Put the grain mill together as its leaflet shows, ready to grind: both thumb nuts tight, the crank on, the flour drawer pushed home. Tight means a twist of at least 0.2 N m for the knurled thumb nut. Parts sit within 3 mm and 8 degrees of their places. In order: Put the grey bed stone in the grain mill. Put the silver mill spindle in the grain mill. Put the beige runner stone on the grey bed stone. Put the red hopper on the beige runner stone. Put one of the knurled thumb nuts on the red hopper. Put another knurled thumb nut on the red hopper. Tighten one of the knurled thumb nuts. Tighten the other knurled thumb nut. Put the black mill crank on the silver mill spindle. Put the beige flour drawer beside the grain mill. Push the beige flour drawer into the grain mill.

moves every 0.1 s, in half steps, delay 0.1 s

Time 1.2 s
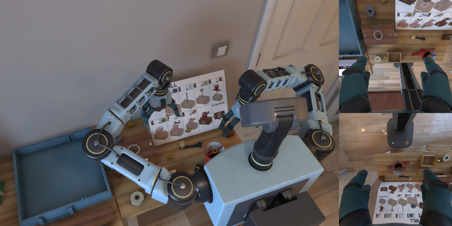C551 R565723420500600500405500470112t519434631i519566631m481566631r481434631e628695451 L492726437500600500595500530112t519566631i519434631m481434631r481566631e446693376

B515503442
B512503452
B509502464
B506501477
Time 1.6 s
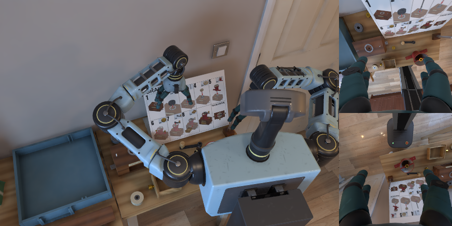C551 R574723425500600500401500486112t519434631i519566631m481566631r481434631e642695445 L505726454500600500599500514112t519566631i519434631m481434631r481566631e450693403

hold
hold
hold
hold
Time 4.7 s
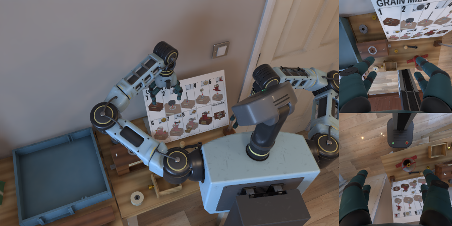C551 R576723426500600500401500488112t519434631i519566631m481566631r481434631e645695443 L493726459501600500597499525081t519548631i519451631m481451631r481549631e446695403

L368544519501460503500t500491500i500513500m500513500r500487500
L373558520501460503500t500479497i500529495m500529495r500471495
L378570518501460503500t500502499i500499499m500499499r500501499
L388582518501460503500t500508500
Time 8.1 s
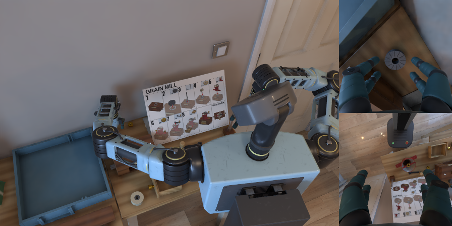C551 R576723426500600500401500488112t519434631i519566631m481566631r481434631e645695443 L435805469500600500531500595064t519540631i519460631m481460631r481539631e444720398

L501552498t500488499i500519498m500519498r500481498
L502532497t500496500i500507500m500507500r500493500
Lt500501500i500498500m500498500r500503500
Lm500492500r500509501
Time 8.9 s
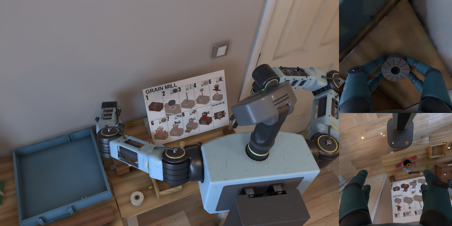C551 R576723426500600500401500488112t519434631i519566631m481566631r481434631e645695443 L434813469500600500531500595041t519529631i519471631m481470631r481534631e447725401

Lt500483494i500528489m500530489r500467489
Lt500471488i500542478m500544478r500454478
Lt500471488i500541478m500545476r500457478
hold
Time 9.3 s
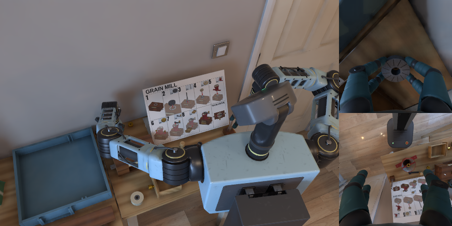C551 R576723426500600500401500488112t519434631i519566631m481566631r481434631e645695443 L434813469500600500531500595032t520525629i519476630m481472630r481527630e447725401

Lt498475490r500457477
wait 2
L504482498
L504466498
L505444496500504500500
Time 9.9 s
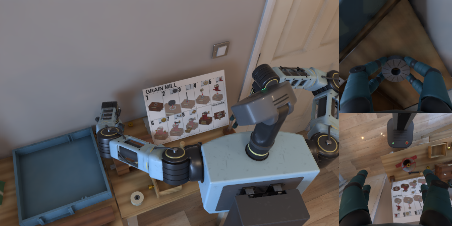C551 R576723426500600500401500488112t519434631i519566631m481566631r481434631e645695443 L434813469500600500531500595031t520524629i519477630m481472630r481528630e447724401

L508426491500508500500
L515408481500514500500
L524396470500516500500
L538392456500520500500
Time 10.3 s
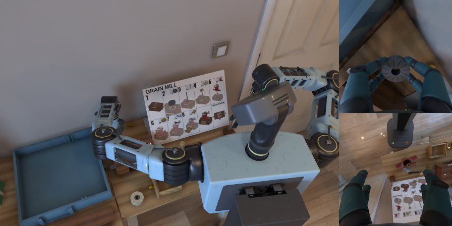C551 R576723426500600500401500488112t519434631i519566631m481566631r481434631e645695443 L435801468500600500535500594031t520524629i519477630m481472630r481528630e443719396

L552396443498522499500
L563406429498522499500
L570418419498522499500
L573434414498522499500
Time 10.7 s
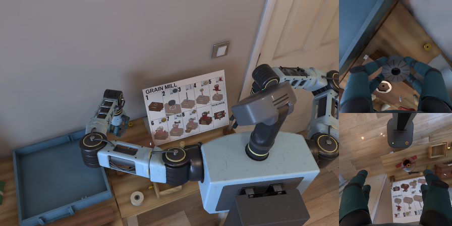C551 R576723426500600500401500488112t519434631i519566631m481566631r481434631e645695443 L443783459499600501547499588031t520524629i519477630m481473630r481528630e437711383

L575448415497520498500
L569464421497518498500
L560478430497516498500t498476491i501538479m501544476r501457477
L548488445497512498500
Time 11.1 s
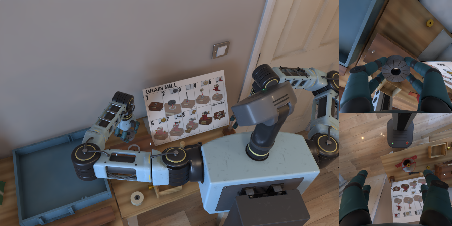C551 R576723426500600500401500488112t519434631i519566631m481566631r481434631e645695443 L455773444499600501558499582031t520524629i519477630m481472630r481528630e435708370

L536494459497510498500i501538479m501544475r501457477
L523496476
hold
L505498496i501538479m501544475r501457477
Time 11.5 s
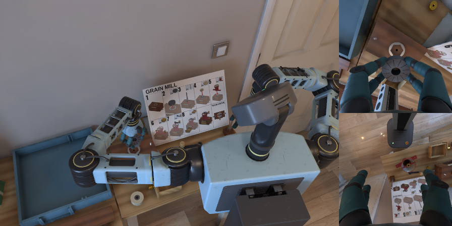C551 R576723426500600500401500488112t519434631i519566631m481566631r481434631e645695443 L462772436500600500563500578031t520524629i519477630m481473630r481528630e435707365

Li501538479m501544475r501457477
Li501538479m501544475r501457477
Li501538479m501544475r501457477
Li502538479m501544475r501457477
Li502538479m502544475r502457476
Li502538479m502544475r502457476
Li502538479m502544475r502457476
Li502538479m502544475r502457476
Li502538479m502544475r502457476
Li502538479m502544475r502457476
L503500499i502538479m502544475r502457476
L500510500i502538479m502544475r502457476
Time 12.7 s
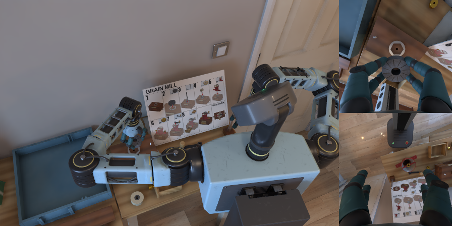C551 R576723426500600500401500488112t519434631i519566631m481566631r481434631e645695443 L462772436500600500563500578031t520524629i519477630m481473630r481528630e435707365

L498522503500502500500i502538479m502544475r502457476
L496538507500506500500i502538479m502544475r502457476
L493550510500506500500i502538479m502544475r502457476
L491556511498508499500t498477491i502538479m502544475r502457476
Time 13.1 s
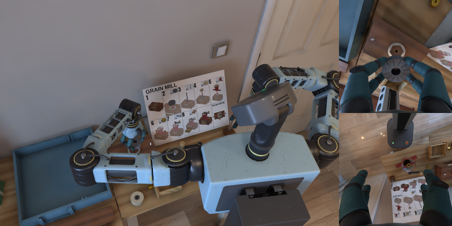C551 R576723426500600500401500488112t519434631i519566631m481566631r481434631e645695443 L461777437500600499565500576031t520524629i519477630m481473630r481528630e435707366

L491556511i502538479m502544475r502457476
L492548509501506498500i502538479m502544475r502457476
L496540507i502538479m502544474r502457476
L497528505502504501500i502538479m502544474r502457476
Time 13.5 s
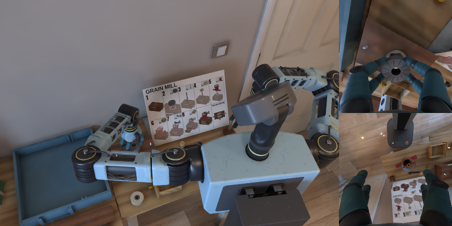C551 R576723426500600500401500488112t519434631i519566631m481566631r481434631e645695443 L459787439501600498568500574031t520524629i519477630m481473630r481528630e435710370

L499522502i502538480m502544475r502457476
L499512497i503538480m502544475r502457476
L502506494500500500500i503538480m502544475r502457476
L504502493i503538480m502544475r503456476
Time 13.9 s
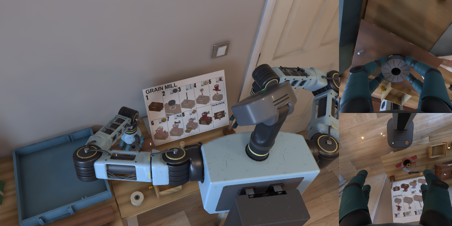C551 R576723426500600500401500488112t519434631i519566631m481566631r481434631e645695443 L459791440501600499569500573031t520524629i519477630m481473630r481528630e435711372

L507500497i503538480m503544475r503456476
L506500499i503538480m503544475r503456476
L506498502i503538480m503544475r503457476
L503498499i503538480m503544475r503456476
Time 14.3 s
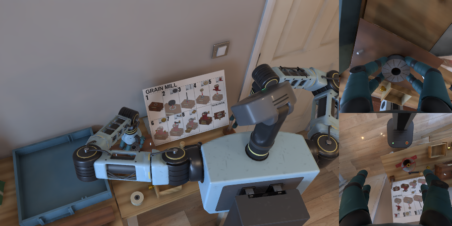C551 R576723426500600500401500488112t519434631i519566631m481566631r481434631e645695443 L459792440501600498569500573031t520524629i519477630m481473630r481528630e435711372

L501500498t498477492i503538480m503544475r503457476
Li503538480m503544475r503456476
L501502498i503538480m503544475r503456476
Li503538480m503544475r503456476
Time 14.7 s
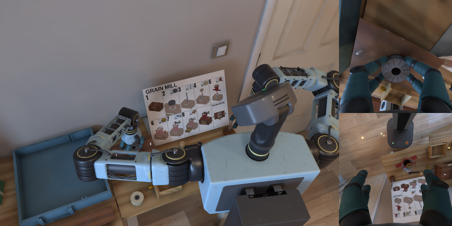C551 R576723426500600500401500488112t519434631i519566631m481566631r481434631e645695443 L459792440501600498569500573031t520525629i519477630m481473630r481528630e435711372

Li503538479m503544474r503456475
Li503538479m503544474r503456475
Li503538479m503544474r503456475
Li503538480m503544475r503456476
Lt498482494i502530486m502535483r502465484
Lt499494499i501511497m501513497r501487497
Lt500501500i500499500m500499500r500501500
Lt500503500i500497500m500497500r500503500
Lt500505500i500495500m500495500r500505500
L504500498t499510501i500488501m500492500r500508500
Lt499511501i500488501m500492500r500509500
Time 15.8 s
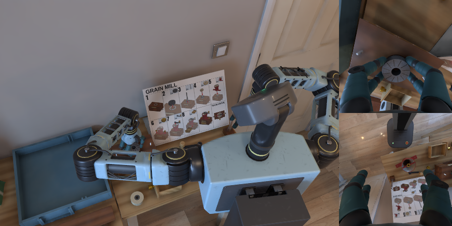C551 R576723426500600500401500488112t519434631i519566631m481566631r481434631e645695443 L459792440501600498568500573038t520528630i519474630m481469630r481532630e435711372

Lt499507501i500492501m500496501r500504501
Lt499502501
hold
Lr500499500
hold
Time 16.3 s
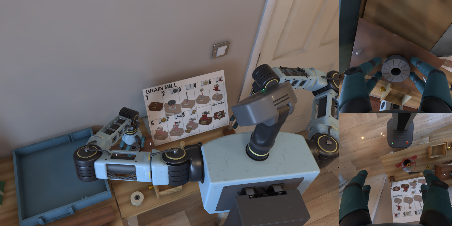C551 R576723426500600500401500488112t519434631i519566631m481566631r481434631e645695443 L459793440501600498568500573058t519537631i519463631m481463631r481538631e435711372

hold
R515508503e520498491 L502482497t500502500i500498500m500498500r500502500
R527520510e543496482 L502464497t500494500i500506500m500506500r500494500
R546534518e567492467 L506442499t500497500i500505500m500505500r500495500
R560544525e579504459 L518430502500504500500t500486497i500521496m500521496r500479496
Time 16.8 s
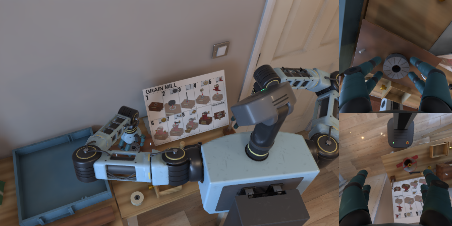C551 R578726427500600500401500488112t519434631i519566631m481566631r481434631e648695442 L459789440501600499568500573054t519535631i519465631m481465632r481536631e435711371

R576556533e592524448 L551438514500516500500t500495500i500505500m500505500r500495500
R588566541 L588458526500532500500t500495500i500505500m500505500r500496500
R596574546 L616474535500542500500t500496500i500506500m500507499r500494500
R600578551 L630480539500546500500t500484495i500524492m500525491r500475492
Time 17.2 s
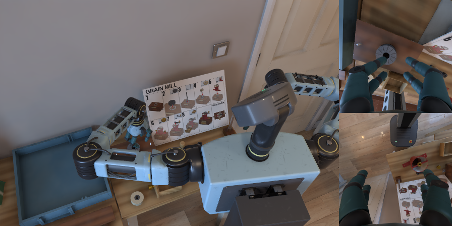C551 R592736433499600499401499488112t519434631i519566631m481566631r481434631e664698433 L469779443501600499577500564037t519528631i519474630m481474631r481526630e435710374

R603580548 L632480539502548501500t500495499i500506499m500507499r500494499
R605580544 L633480537502548501500t500503502i500493502m500492502r500507502
R602578541 L632480536500548500500t500508503r500514504e549510611
R598576540 L631480538501548498500e561506611
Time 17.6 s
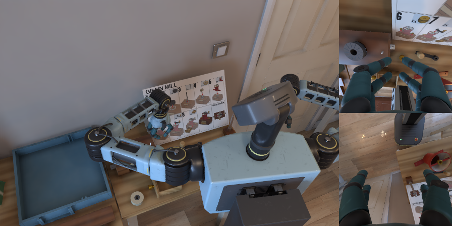C551 R610751442499600499401499488112t519434631i519566631m481566631r481434631e679706416 L493776450500600499592501539025t519522630i519481630m481482630r481519630e440714392

R587566538 L630480539501548498500e568508604
R574556534 L630480539501548498500e577510598
R557544526 L631480538501548498500e590502597
R541532517 L631480538503548499500e595496588
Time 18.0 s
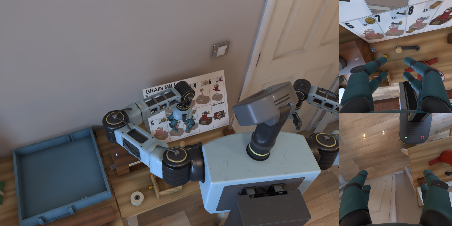C551 R625763449499600499401499488112t519434631i519566631m481566631r481434631e685707403 L517772457499600498600501509034t519525631i519475631m481475631r481525631e452715411

R524518511 L629480537503546499500e603496579
L629480536503546499500
L629484536502548497500
L628486538502548497500
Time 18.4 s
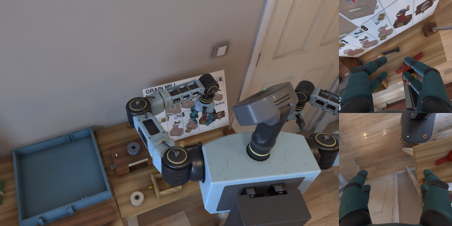C551 R629766451500600500401500488112t519434631i519566631m481566631r481434631e686708400 L540769464498600499598501480034t519525631i519475631m481475631r481525631e471715426

L625490539502546497500
R498498496 L620496535504544498500
L606504531504540498500
L586512525504534498500
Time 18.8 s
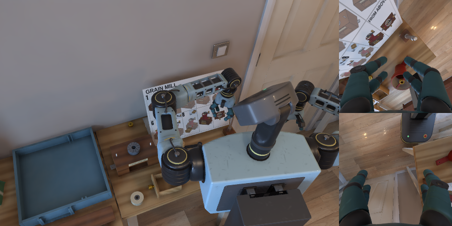C551 R629766451500600500401500488112t519434631i519566631m481566631r481434631e686707400 L563768471499600499588501453034t519525631i519475631m481474631r481525631e494713434

L562518519504526498500
L541520515504520498500
L521516509
L505508503501504498500
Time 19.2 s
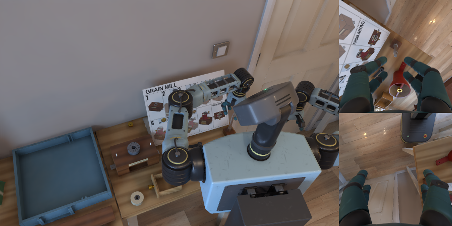C551 R629766451500600500401500488112t519434631i519566631m481566631r481434631e686707400 L575771474499600500579501439034t519525631i519475631m481474631r481525631e509713434

hold
hold
hold
hold
hold
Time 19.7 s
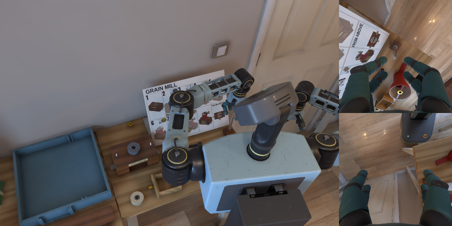C551 R629766451500600500401500488112t519434631i519566631m481566631r481434631e686707400 L575771474500600500579500438034t519525631i519475631m481474631r481525631e510714434

L497500498
R496498495 L492500497
hold
hold
hold
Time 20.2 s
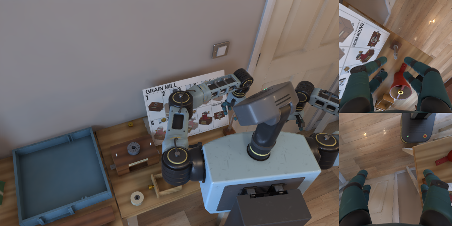C551 R629766451500600500401500488112t519434631i519566631m481566631r481434631e686707400 L575772474500600500579500438034t519525631i519475631m481474631r481525631e509714434

hold
R498498499
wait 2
L499510494
L500524493500502500500t500495500i500505500m500505500r500495500
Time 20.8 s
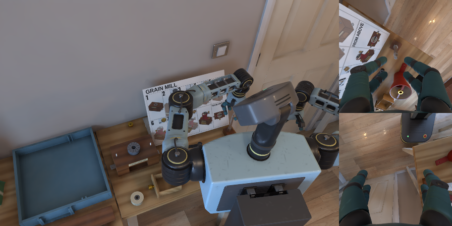C551 R629766451500600500401500488112t519434631i519566631m481566631r481434631e686707400 L575772474500600500579500438034t519525631i519475631m481474631r481525631e509714434

L500538493
L499546494t500498500i500502500m500502500r500498500
L497552493501502498500t500493498i500512497m500512497r500489497
L498554496t500499500i500502500m500501500r500499500
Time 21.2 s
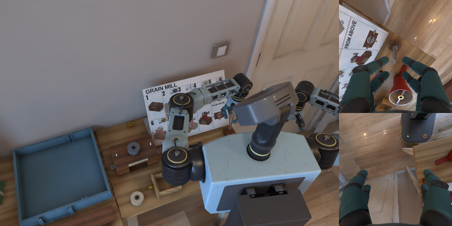C551 R629766451500600500401500488112t519434631i519566631m481566631r481434631e686707400 L575779474500600500578500438026t519521631i519479631m481478631r481521631e510717434

L497548498t500493498i500511497m500510497r500490497
L497538498t500502501i500496501m500497501r500503501
L498522496
hold
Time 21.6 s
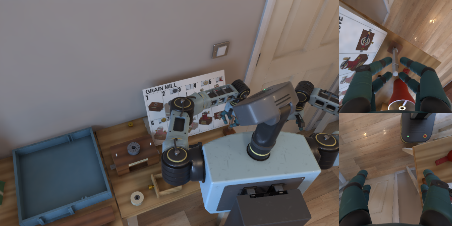C551 R629766451500600500401500488112t519434631i519566631m481566631r481434631e686707400 L575787474500600500578500437017t519517630i519484630m481484630r481516630e510721433

hold
Lt500495500i500504500m500504500r500496500
Lt500495500r500496500
Lt500495500i500505500m500504500
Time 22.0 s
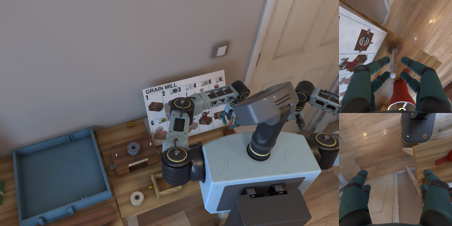C551 R629766451500600500401500488112t519434631i519566631m481566631r481434631e686707400 L575788473500600500578500437019t519517631i519482631m481482631r481518631e510721433

Lt500495500i500505500m500504500r500496500
Lt500495500i500505500m500504500r500496500
Lt500496500i500505500m500504500
Lt500499500i500501500m500504500r500496500
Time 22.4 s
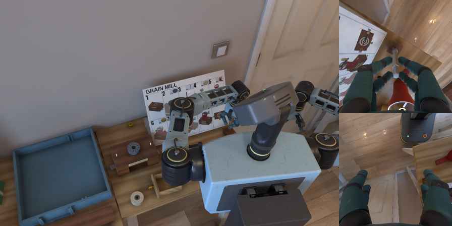C551 R629766451500600500401500488112t519434631i519566631m481566631r481434631e686707400 L575788474500600500578500437009t519512631i519487631m481487631r481513631e510721433

Lt500494497i500509496m500507497r500493497
Lt500484491i500525486m500522488r500478488
Lt500476486i500535477m500531479r500469479
Lt500479488i500533479m500525483r500475483
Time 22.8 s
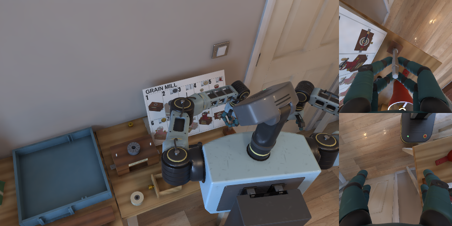C551 R629766451500600500401500488112t519434631i519566631m481566631r481434631e686707400 L575788474500600500578500437005t519510630i519488631m481495628r481506628e510721433

Lr500476484
L498498496500500500500i500533479
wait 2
L499482497
L498462496
L492440495500496500500
